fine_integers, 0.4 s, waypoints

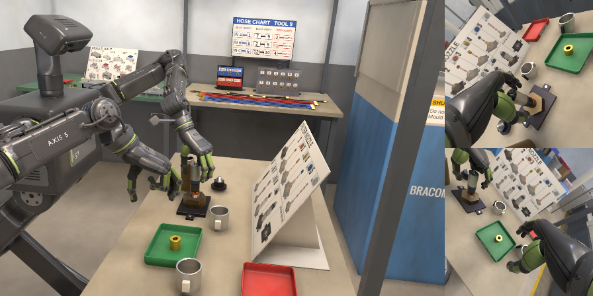R 375 -229 177, 0 0 -100, 92 38 0, 69, tips 15 5 124, 24 88 125, 7 89 125, -10 40 66, -21 39 60. L 429 39 114, 0 0 -100, -87 50 0, 59, tips 15 -10 124, 24 -84 125, 7 -84 125, -10 -40 66, -21 -39 60. Base. Camera 581 -942 572, -7 94 -35, 99 10 6
37467,-22928,17672,-17468,-26091,15,6886,1484,471,12407,2409,8844,12537,662,8870,12538,-1024,4037,6599,-2130,3925,5966,42873,3881,11444,-15700,27204,20,5934,1468,-967,12422,2382,-8384,12531,666,-8418,12523,-985,-4034,6586,-2118,-3884,5960,0,0,0

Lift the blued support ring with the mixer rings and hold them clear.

37463,-23017,17695,-17474,-26091,-8,6913,1473,457,12402,2409,8889,12537,657,8916,12533,-1035,4005,6555,-2148,4003,5816,42831,3862,9980,-15702,27202,-11,5973,1462,-988,12423,2385,-8367,12530,669,-8401,12520,-988,-4041,6583,-2092,-3876,5964,-72,-22,-3
